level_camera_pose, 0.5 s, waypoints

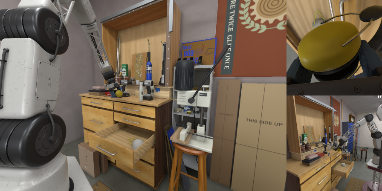R -247 134 1077, 34 93 15, 50 -31 81, 78. Camera 1103, 0 14 99, 100 0 0
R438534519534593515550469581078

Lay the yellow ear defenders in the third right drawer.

R431535509534593514550469581073
